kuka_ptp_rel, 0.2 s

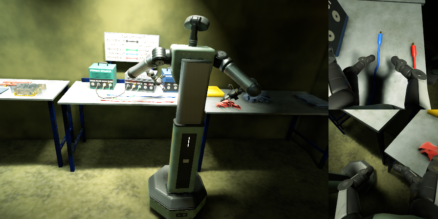R joints -62 28 57 124 -70 12 114, 238 -408 983, 54 48 -69, 67 -74 0, 43, tips 0 -31 144, 23 101 131, 0 30 146, -23 100 131. L joints 45 37 -49 80 -68 2 114, 576 103 954, 8 -68 -73, -100 -4 -7, 35, tips 0 27 145, 23 -102 130, 0 -26 147, -23 -103 129. Torso joints 864. Base. Camera -1516 415 1669, 90 -14 -41, -12 -99 7

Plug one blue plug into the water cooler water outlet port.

R: GRIP(43.1)
L: PTP_REL {A1 3.39, A2 -6.56, A3 -3.37, A4 -8.17, A5 -0.66, A6 0.40, A7 -4.01}
